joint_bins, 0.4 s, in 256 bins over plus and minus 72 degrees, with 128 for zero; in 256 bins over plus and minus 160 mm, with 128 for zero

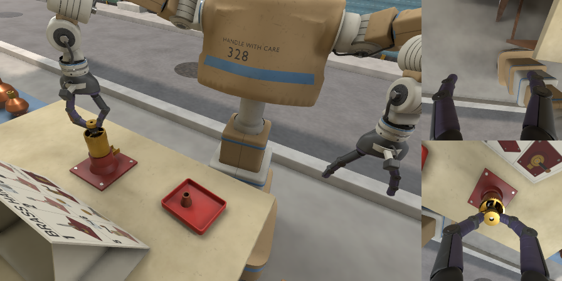R joints 125 42 -135 91 -69 24 -155, 422 -391 980, 0 0 -100, 33 -94 0, 23, tips 0 -20 146, 0 20 146. L joints -51 135 44 121 -62 14 -110, 338 330 955, 0 0 -100, 0 -100 0, 126, tips 0 75 146, 0 -74 147. Torso joints 510. Base. Camera 842 93 1368, -76 -23 -61, -33 94 6

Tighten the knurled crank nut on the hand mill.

120 132 143 125 117 122 213 18 128 128 128 128 127 127 128 128 128 128 128 128 128 255 128 128 128 128 128 128 128 128 128 128
